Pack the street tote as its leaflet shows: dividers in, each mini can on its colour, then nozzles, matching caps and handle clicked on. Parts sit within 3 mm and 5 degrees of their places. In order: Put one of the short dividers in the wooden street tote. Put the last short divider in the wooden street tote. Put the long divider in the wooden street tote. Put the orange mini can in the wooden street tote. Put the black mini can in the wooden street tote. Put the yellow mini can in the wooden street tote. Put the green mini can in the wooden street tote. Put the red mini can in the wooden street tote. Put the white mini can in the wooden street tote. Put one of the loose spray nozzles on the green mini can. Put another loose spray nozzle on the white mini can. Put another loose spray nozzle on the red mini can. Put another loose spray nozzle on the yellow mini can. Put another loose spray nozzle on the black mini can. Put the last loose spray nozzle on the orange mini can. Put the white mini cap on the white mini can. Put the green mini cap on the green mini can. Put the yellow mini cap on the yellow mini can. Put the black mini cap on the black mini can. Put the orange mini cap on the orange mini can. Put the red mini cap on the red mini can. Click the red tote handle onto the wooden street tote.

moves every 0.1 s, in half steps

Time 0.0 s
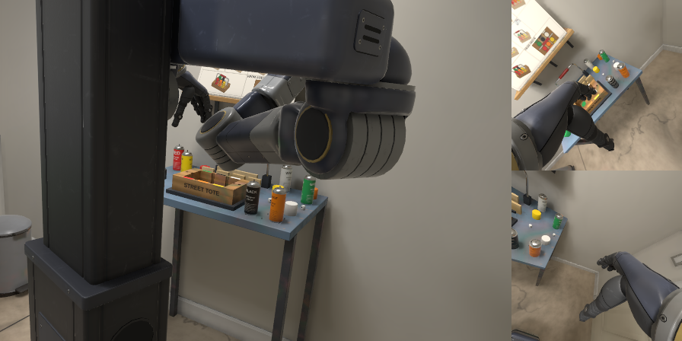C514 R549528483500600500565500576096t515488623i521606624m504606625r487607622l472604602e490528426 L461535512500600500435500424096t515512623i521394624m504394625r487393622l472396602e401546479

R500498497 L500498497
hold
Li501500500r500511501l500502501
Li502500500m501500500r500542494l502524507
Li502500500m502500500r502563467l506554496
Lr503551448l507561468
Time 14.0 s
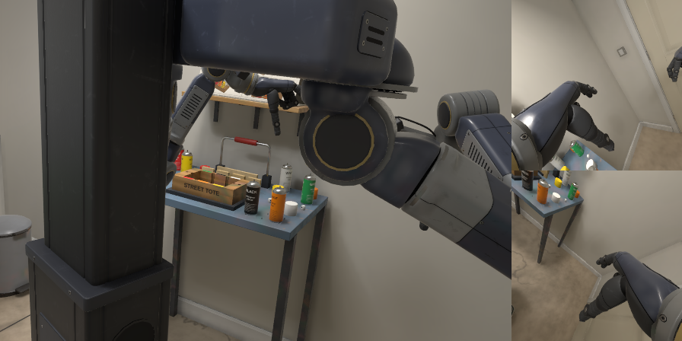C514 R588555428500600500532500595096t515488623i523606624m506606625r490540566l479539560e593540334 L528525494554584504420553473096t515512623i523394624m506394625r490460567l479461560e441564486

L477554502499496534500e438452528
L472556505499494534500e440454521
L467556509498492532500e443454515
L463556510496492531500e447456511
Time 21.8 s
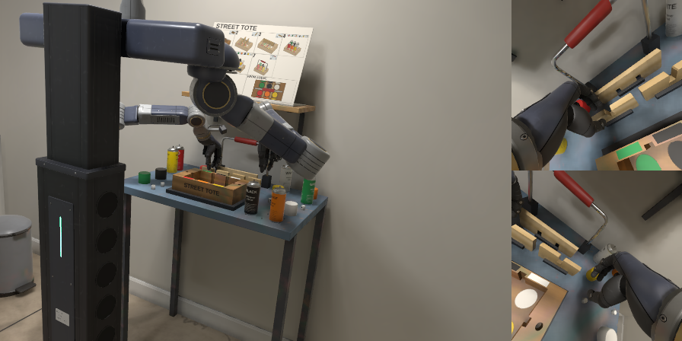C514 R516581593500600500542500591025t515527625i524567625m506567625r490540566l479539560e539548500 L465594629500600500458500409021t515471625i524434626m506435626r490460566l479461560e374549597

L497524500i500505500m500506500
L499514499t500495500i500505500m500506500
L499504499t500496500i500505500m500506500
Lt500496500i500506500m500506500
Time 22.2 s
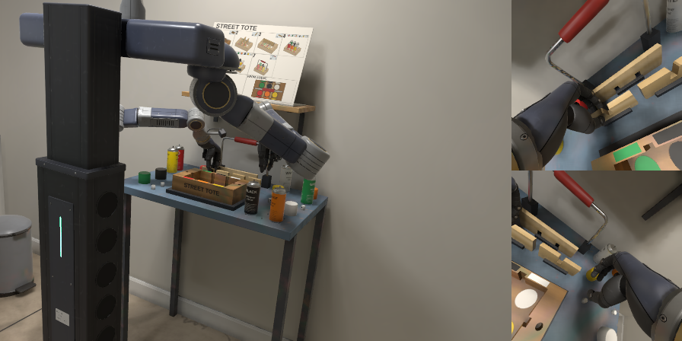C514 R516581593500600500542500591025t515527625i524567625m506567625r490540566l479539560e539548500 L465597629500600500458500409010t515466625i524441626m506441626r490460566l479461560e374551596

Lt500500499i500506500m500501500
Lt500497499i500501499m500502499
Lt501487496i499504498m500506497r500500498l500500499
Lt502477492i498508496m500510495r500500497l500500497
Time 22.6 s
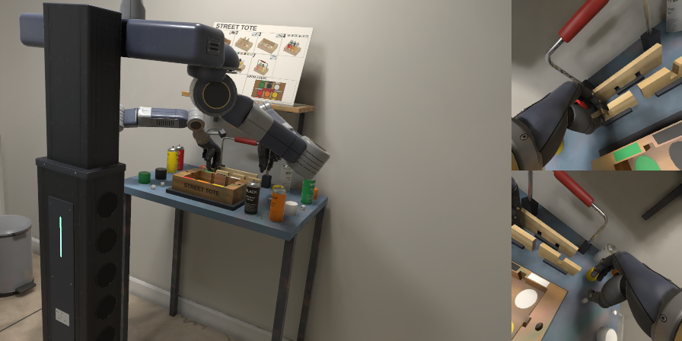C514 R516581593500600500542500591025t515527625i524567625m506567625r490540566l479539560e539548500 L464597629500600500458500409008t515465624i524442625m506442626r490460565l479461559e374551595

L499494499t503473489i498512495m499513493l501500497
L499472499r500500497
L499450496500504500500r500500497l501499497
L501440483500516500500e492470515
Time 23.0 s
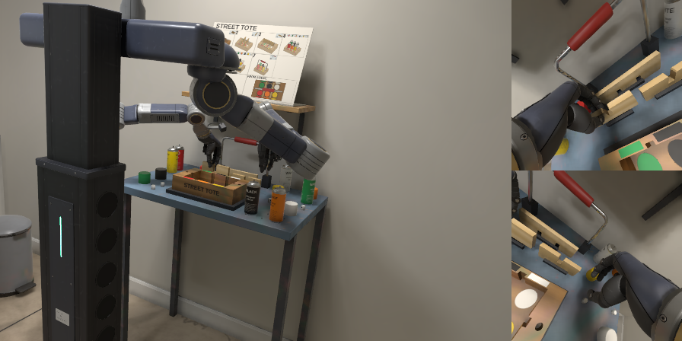C514 R516581593500600500542500591025t515527625i524567625m506567625r490540566l479539560e539548500 L465590629500600500455500411006t515464624i524443625m506443625r491460562l479460555e374549597

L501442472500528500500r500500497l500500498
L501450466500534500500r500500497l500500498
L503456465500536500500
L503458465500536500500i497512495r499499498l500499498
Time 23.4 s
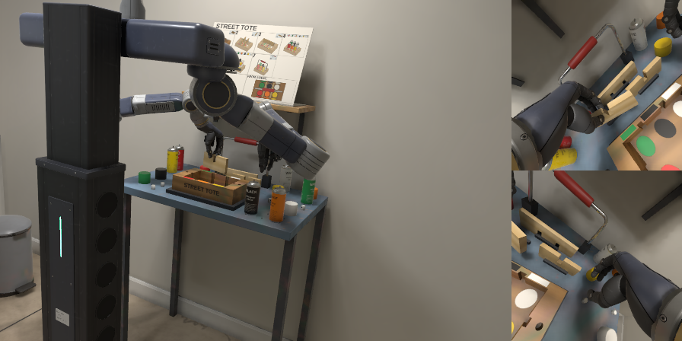C514 R516581593500600500542500591025t515527625i524567625m506567625r490540566l479539560e539548500 L465580621500600500434500425006t515464624i524443625m506443625r491460559l479460553e370544599

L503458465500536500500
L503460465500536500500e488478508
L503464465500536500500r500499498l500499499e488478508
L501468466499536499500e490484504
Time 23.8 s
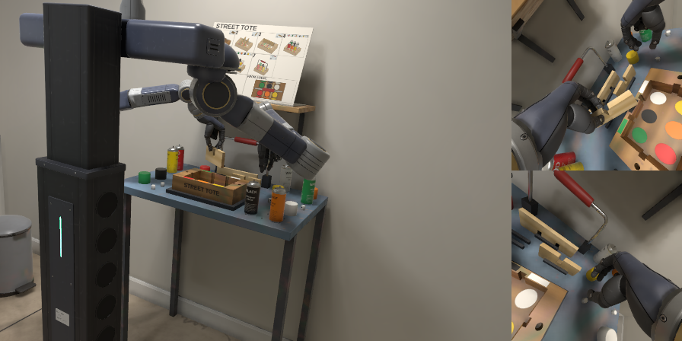C514 R516581593500600500542500591025t515527625i524567625m506567625r490540566l479539560e539549500 L466571614500600500415500447006t515464624i524443625m506443625r490459557l478459552e367539600

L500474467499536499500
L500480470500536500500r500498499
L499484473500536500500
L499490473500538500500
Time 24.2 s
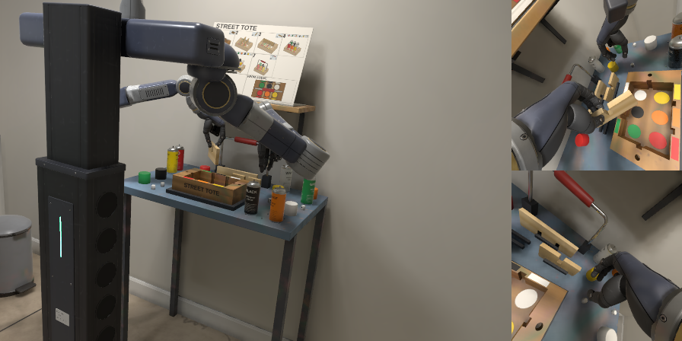C514 R516581593500600500542500591025t515527625i524567625m506567625r490540566l479539560e539548500 L466567608500600500404500472006t515464624i524443625m506443625r490457556l478459551e366538600

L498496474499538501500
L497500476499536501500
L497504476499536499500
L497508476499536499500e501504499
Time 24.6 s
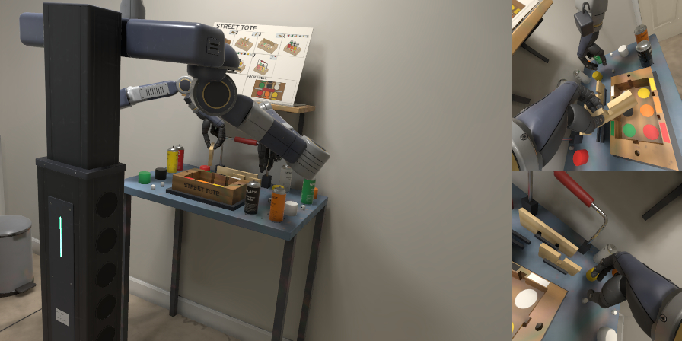C514 R516581593500600500542500591025t515527625i524567625m506567625r490540566l479539560e539548500 L466568603500600500400500497006t515464624i524443625m506443625r490457556l478459551e366539600

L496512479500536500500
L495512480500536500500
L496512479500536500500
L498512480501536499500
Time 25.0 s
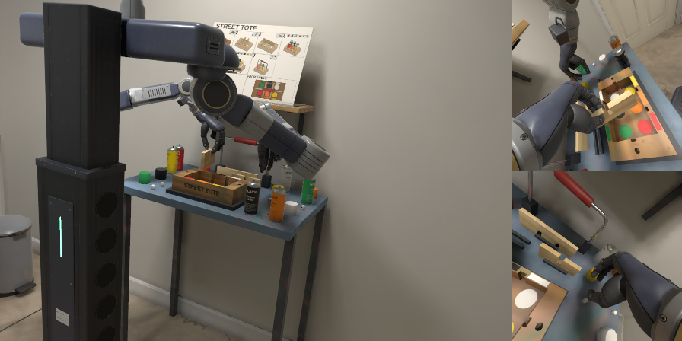C514 R516581593500600500542500591025t515527625i524567625m506567625r490540566l479539560e539548500 L465571599500600500403500524006t515464624i524443625m506443625r490457556l478459551e367540600

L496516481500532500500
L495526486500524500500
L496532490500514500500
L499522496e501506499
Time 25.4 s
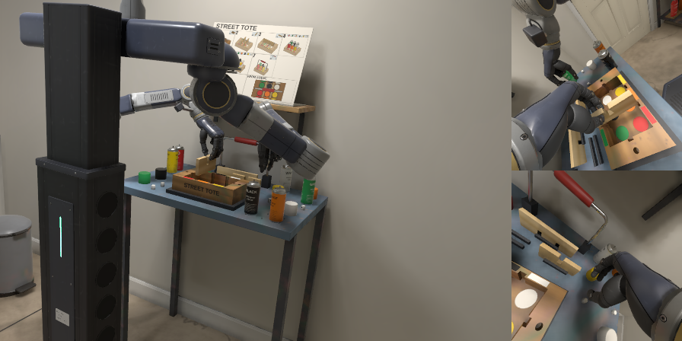C514 R516581593500600500542500591025t515527625i524567625m506567625r490540566l479539560e539548500 L465577596500600500409500542006t515464624i524443625m506443625r490457556l478459551e369543599

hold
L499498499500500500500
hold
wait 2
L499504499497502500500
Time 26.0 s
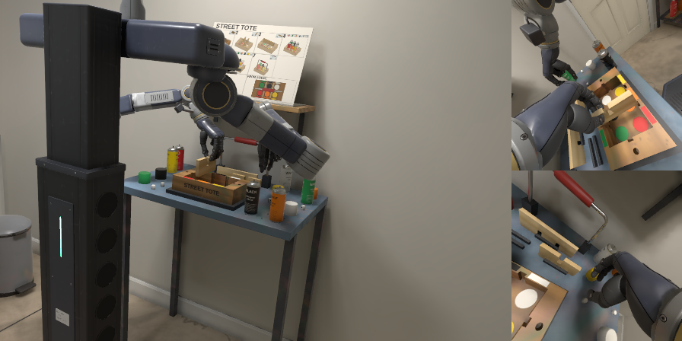C514 R516581593500600500542500591025t515527625i524567625m506567625r490540566l479539560e539549500 L465577596500600500409500542006t515464624i524443625m506443625r490457556l478459551e369543599

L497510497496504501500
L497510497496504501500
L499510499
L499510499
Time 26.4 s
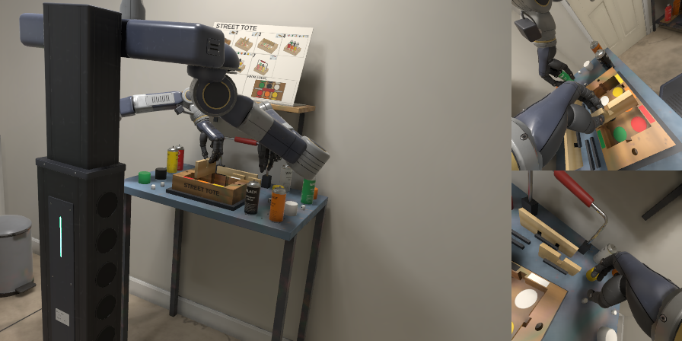C514 R516581593500600500542500591025t515527625i524567625m506567625r490540566l479539560e539549500 L465579596499600497411501545006t515464624i524443625m506443625r490457556l478459551e369544598

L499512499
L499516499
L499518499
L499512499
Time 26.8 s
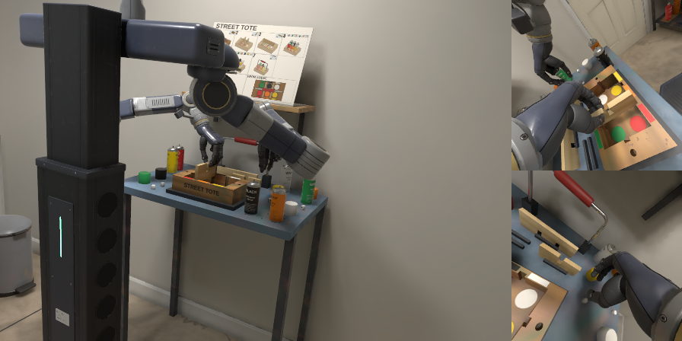C514 R516581593500600500542500591025t515527625i524567625m506567625r490540566l479539560e539549500 L465583596499600497411501545006t515464624i524443625m506443625r490457556l478459551e369546597

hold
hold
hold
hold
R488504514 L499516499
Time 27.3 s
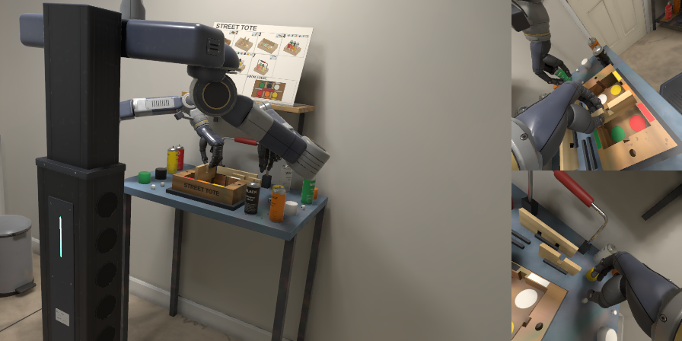C514 R516581593500600500542500591025t515527625i524567625m506567625r490540566l479539560e539549500 L465584596499600497410501545006t515464624i524443625m506443625r490457556l478459551e369547597

R475508529 L499534499
R465512544 L499542499t502476490i498513495m500512494e499516490
R457516554 L497542500t501481493i498510496m500509496e497514491
R456520555 L499534499t500494498i499503499m500503499e499512493
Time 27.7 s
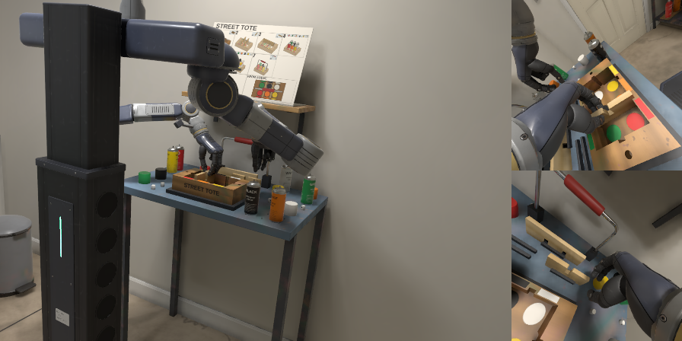C514 R509584602500600500542500591025t515527625i524567625m506567625r490540566l479539560e536549510 L465592596500600497410501544006t515464624i524443625m507443625r490457556l478459551e369550595

R460524548 L497522497t500501500i500499500m499499500
R474528530 L499510496t500502500i500498500m499498500
R487528512 Lt500503500i500497500m499497500
R497518503 Lt500504500i500496500m500496500
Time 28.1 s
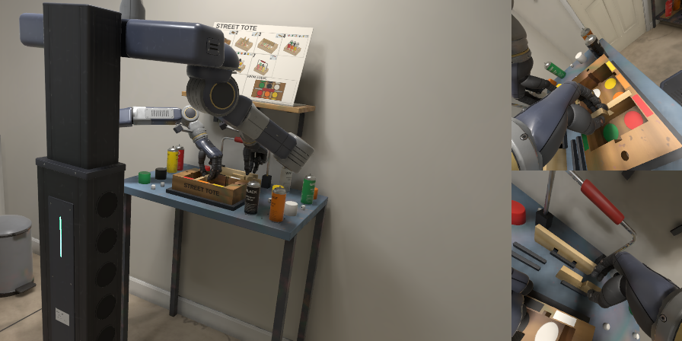C514 R503590610500600500542500591025t515527625i524567625m506567625r490540566l479539560e532550518 L465596595500600497410501545012t515467624i524440625m506440626r490457556l478459551e369551594

Lt500508500i500492500m500491500r500502504l500501502
L500494500l500502505
L500488500r500502507l500501504
L497468500500498500500i500498500r500500504
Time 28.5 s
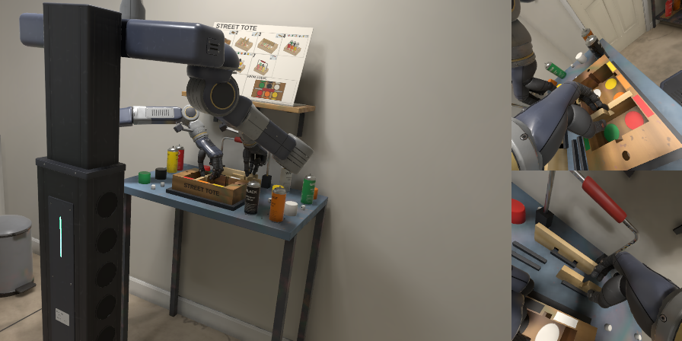C514 R503591610500600500542500591025t515527625i524567625m506567625r490540566l479539560e531551518 L465595596499600497411501545026t515474624i524433625m506432626r490459559l478460555e369551595

L496452501500494500500m501500500r500500502l501500502
L490460507501482499500r500500502l500500502
L487480512500470500500
L482490516500466500500r500500502l500500502
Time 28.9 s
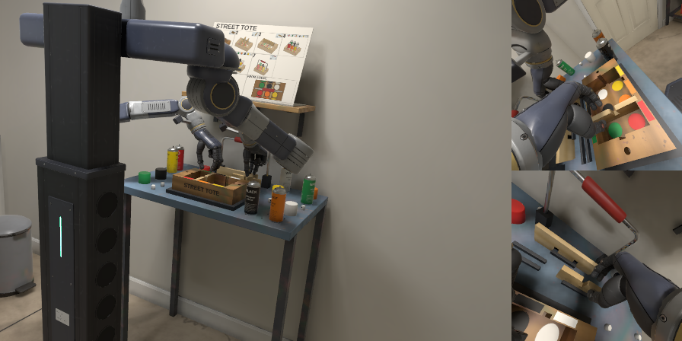C514 R503591610500600500542500591025t515527625i524567625m506567625r490540566l479539560e531551518 L463587597500600497405501532028t515475624i524432625m507432626r490459564l478460557e365549595

L482494516501464501500t500499500m500501500r500501502l501501502e472498493
L482494516501464501500i500501500r500500502l501500501e473496495
L484492518500464500500r500500501l501500501e476500492
L482494516500464500500e479502492
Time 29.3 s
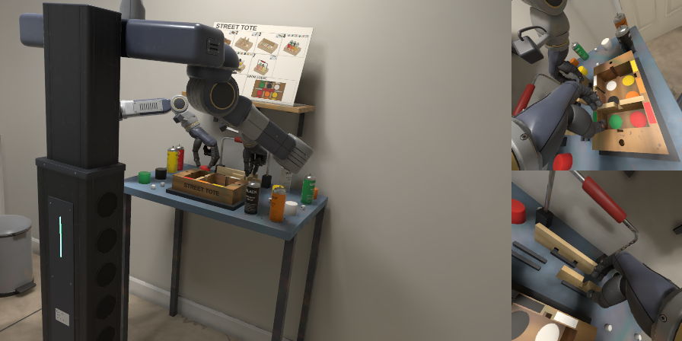C514 R503591610500600500542500591025t515527625i524567625m506567625r490540566l479539560e531550518 L460586602500600497400501505027t515474624i524432625m507433626r490460566l479460559e359549593

L484494515501464501500
L484494515501466501500
L482494516501466501500
L482494516501464501500
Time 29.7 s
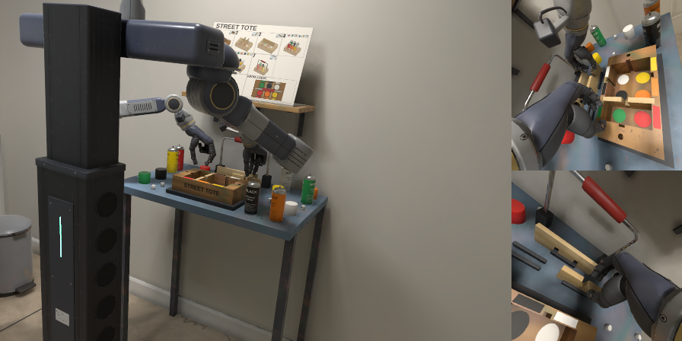C514 R503591610500600500542500591025t515527625i524567625m506567625r490540566l479539560e531551518 L456585606500600498402500478026t515474624i524433625m507433626r490459566l479460559e355550591

L484492518500464500500
L485494517500464500500
L482494516501464501500
L482494516501464501500
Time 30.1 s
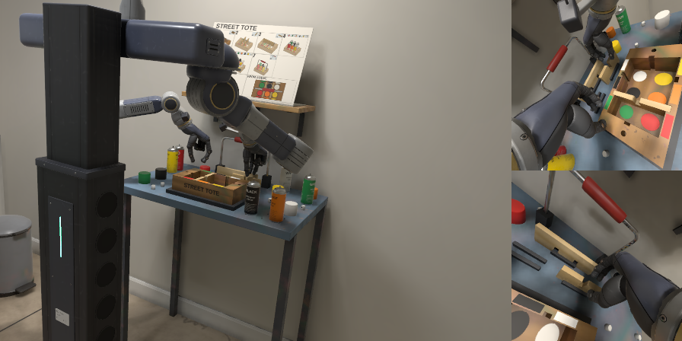C514 R503591610500600500542500591025t515527625i524567625m506567625r490540566l479539560e531551518 L453583610500600498412500452026t515474624i524433625m507433626r490459566l479460560e354552590

L482494516503464500500e501500499
L484494515501464501500
L484492515500464500500
L485494517500466500500
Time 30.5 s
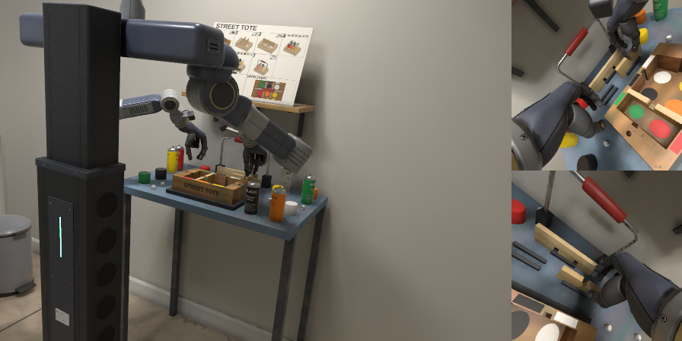C514 R503591610500600500542500591025t515527625i524567625m506567625r490540566l479539560e531550518 L449582614501600499429500430026t515474624i524433625m507433626r490459566l479460560e354553589

L485494517501466501500
L484494515501466501500
L485494514501468501500
L488494511501474501500
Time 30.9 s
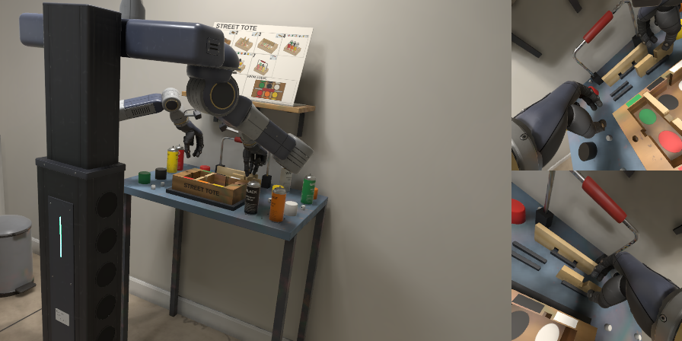C514 R503591610500600500542500591025t515527625i524567625m506567625r490540566l479539560e531550518 L446581618500600500449500414026t515474624i524433625m507433626r490459566l479460560e357554589

L491496508500480500500e508494506
L494498503500490500500
hold
hold
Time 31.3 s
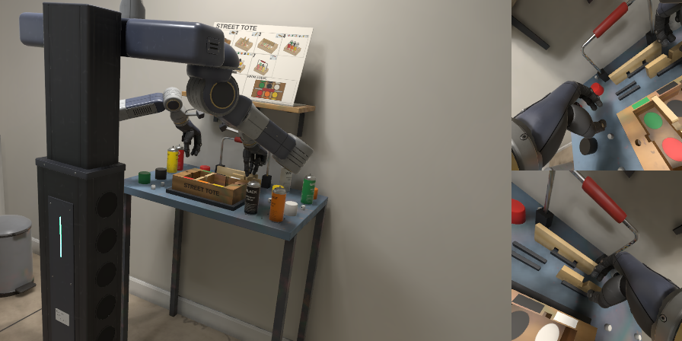C514 R503591610500600500542500591025t515527625i524567625m506567625r490540566l479539560e531550518 L444581619500600500458500409026t515474624i524433625m507433626r490459566l479460560e358553590

hold
R506512497 L493486501
R511524498t500505500i500496500m500496500 L484478507
R509528497t500506500i500495500e500506494 L476494509
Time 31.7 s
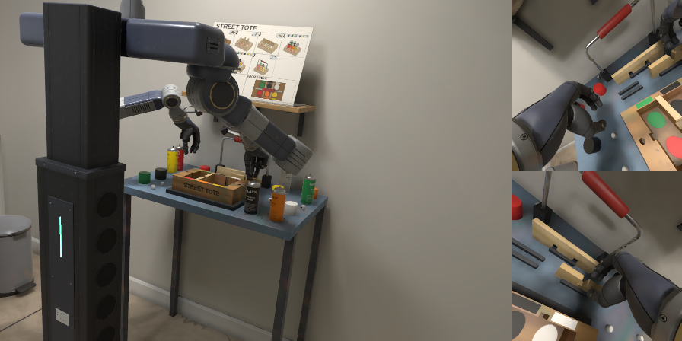C514 R505595610500600500542500591021t515529625i524565626m506565625r490540566l479539560e531552516 L442578621500600500457500410026t515474624i524433625m507433626r490459566l479460560e357552590

R501524499i500495500m500496500 L471514510
R500514500t500505500i500495500m500495500 L480516508
R499504499t500505500i500495500
Rt500505500i500494500m500495500 L499500499
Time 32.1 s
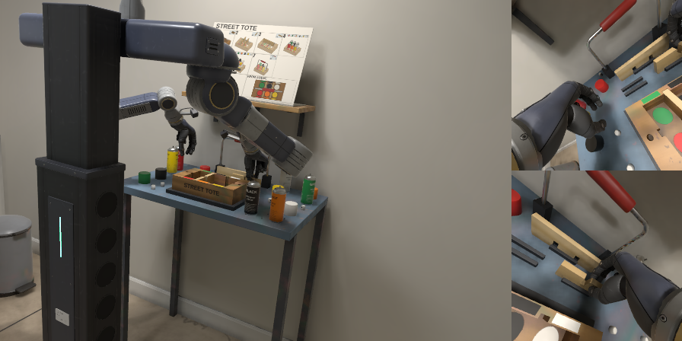C514 R505598610500600500542500591010t515535625i524560626m506560625r490540566l479539560e531552516 L439581622500600500457500410026t515474624i524433625m507433626r490459566l479460560e353554587

Rt500503500i500494500m500495500
Rt500505498i500497499m500498499
Rt501516494i499494497m500495497r500500498l500501498
Rt502525490i498490495m500492495r500500497l501500497
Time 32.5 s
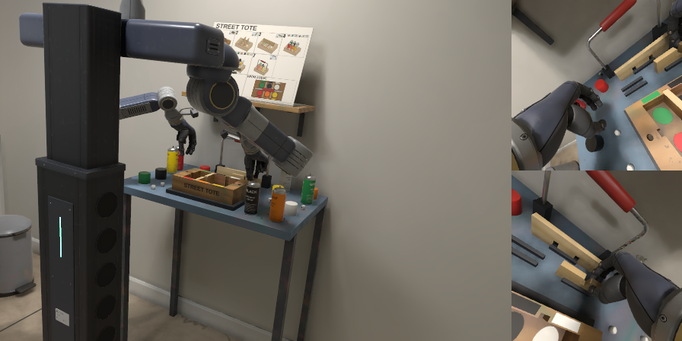C514 R505598610500600500542500591007t515536624i524558626m506559625r490540565l478539559e531552516 L439581622500600500457500410026t515474624i524433625m507433626r490459566l479460560e353554587

R500494497t503526489i497487495m499489495l501501497
R499472499m499489495r500500497l501501497
R497450497500496500500r500500497
R488440490500484500500l500500498
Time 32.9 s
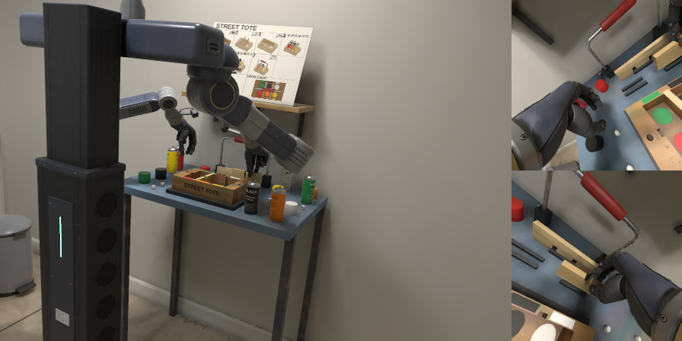C514 R505590610500600500540500592006t515537624i524558626m506558625r490540561l479540555e532550517 L439581622500600500457500410026t515474624i524433625m507433626r490459566l479460560e353554587

R478442482500472500500r500500497l500500498e520472495
R474450481500466500500e522472491
R472456479500464500500r500501497l500501498
R470458479501464501500
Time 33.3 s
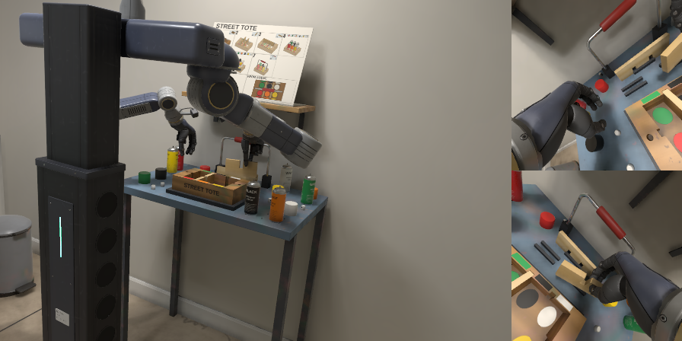C514 R499580606501600500515500599006t515537624i524558626m506558625r490541558l479541553e536545515 L439581622500600500457500410026t515474624i524433625m507433626r490459566l479460560e353554587

R472458479501464501500
R472462479499464501500r499501498l500501498
R472464479499464501500
R472470479500464500500
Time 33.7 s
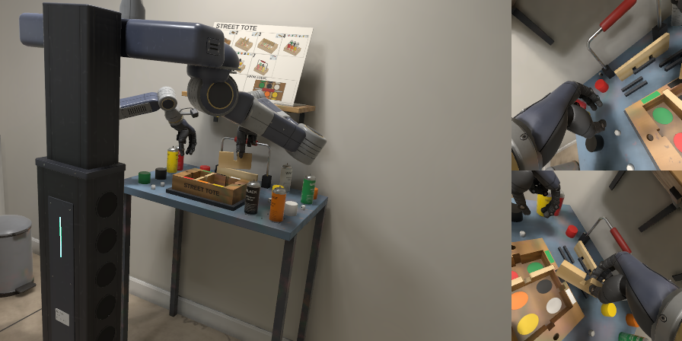C514 R493572601500600500487500599006t515537624i524558626m506558625r490542556l478542551e539542513 L439581622500600500457500410026t515474624i524433625m507433626r490459566l479460560e353554587

R475474479500464500500i498486494r500502499e510482496
R477478481500464500500
R479484481500464500500
R479490481499464501500
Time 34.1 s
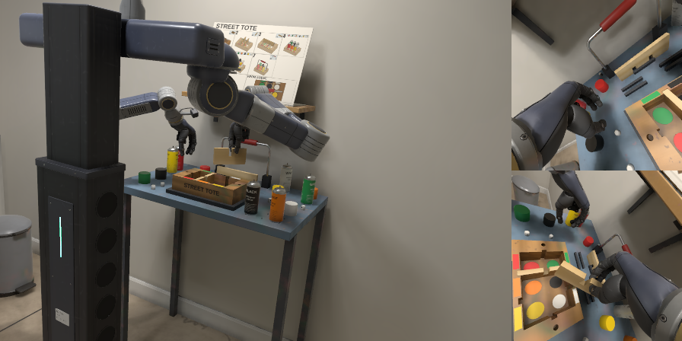C514 R488568598500600500460500592006t515537624i525558625m506559625r490543555l478542551e540539512 L439581622500600500457500410026t515474624i524433625m507433626r490459566l479460560e353554587

R481494482499464501500
R482498484500462500500
R484504482501462501500
R484508482501464501500
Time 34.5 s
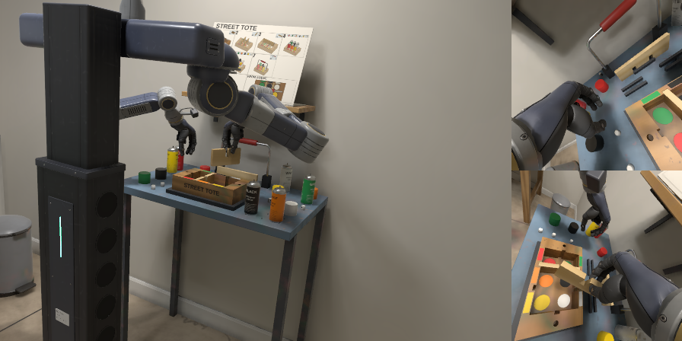C514 R484568594500600500436499577006t515537624i525558625m506559625r490543555l478542551e540540512 L439581622500600500457500410026t515474624i524433625m507433626r490459566l479460560e353554587

R486512483500464500500e497502506
R486514483500464500500e496502507
R485514484500464500500e493504510
R485512484500464500500
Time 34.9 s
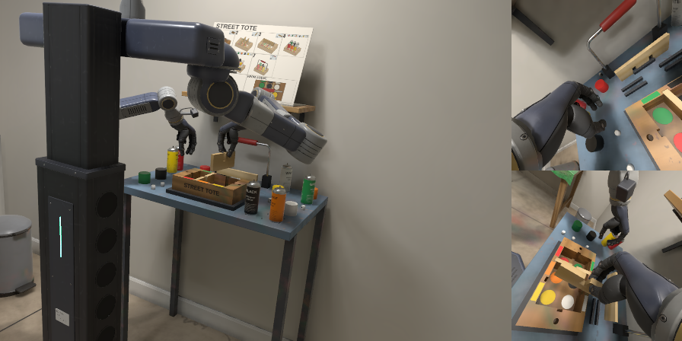C514 R481571591500600500417500556006t515537624i525558625m506559625r490543555l478542551e539541513 L439581622500600500457500410026t515474624i524433625m507433626r490459566l479460560e353554587

R488514484500468500500
R490524490500478500500
R493532493500486500500
R497522494
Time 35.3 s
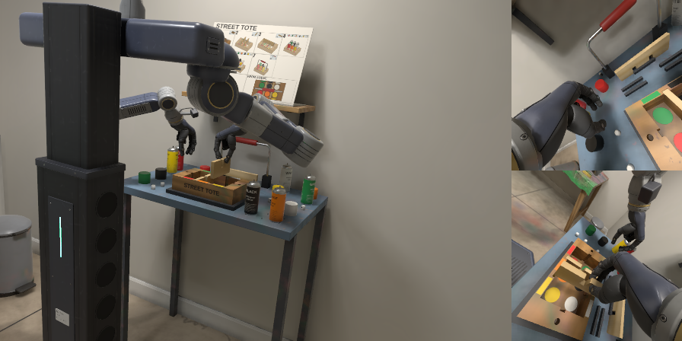C514 R479577589500600500409500542006t515537624i525558625m506559625r490543555l478542551e537544514 L439581622500600500457500410026t515474624i524433625m507433626r490459566l479460560e353554587

R500506497
hold
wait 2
R500504497500504500500
R501510499501506501500
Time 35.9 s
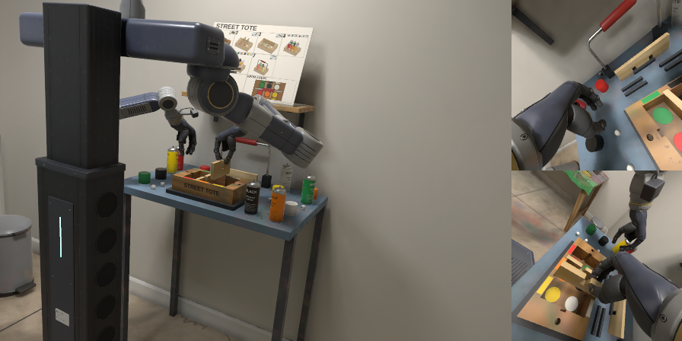C514 R479577589500600500410500543006t515537624i525558625m506559625r490543555l478542551e537545513 L439581622500600500457500410026t515474624i524433625m507433626r490459566l479460560e353554587

R501512499
R500512497
R499512499
R499512499
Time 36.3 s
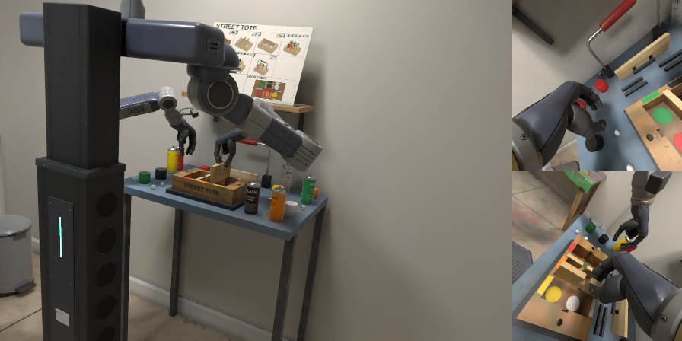C514 R479581589499600501411499545006t515537624i525558625m506559625r490543555l478542551e536547512 L439581622500600500457500410026t515474624i524433625m507433626r490459566l479460560e353554587

R499516499
R500518497t504524490e500504497
R500512497
hold
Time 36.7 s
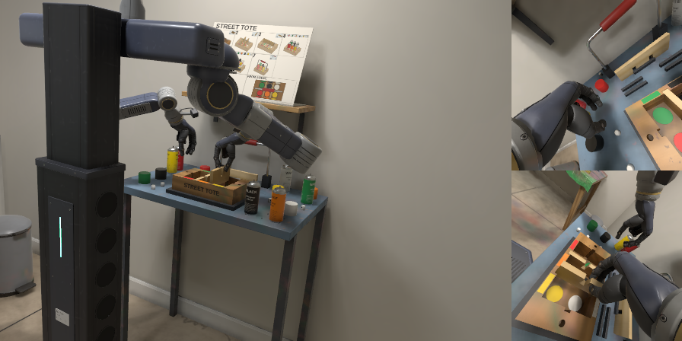C514 R479584589499600501411499545006t515537624i525558625m506559625r490543555l478542551e536548511 L439581622500600500457500410026t515474624i524433625m507433626r490459566l479460560e353554587

hold
hold
R499516499
R499534499
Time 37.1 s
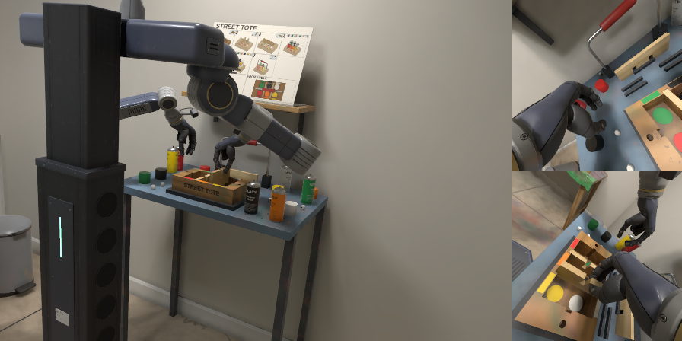C514 R479586589499600501411499545006t515537624i525558625m506559625r490543555l478542551e536549511 L439581622500600500457500410026t515474624i524433625m507433626r490459566l479460560e353554587

R500542497
R500540497t503519493i497489496m500491496
R500532497t501506498i499496499m500497499
R500522497t500499500i500501500m500501500
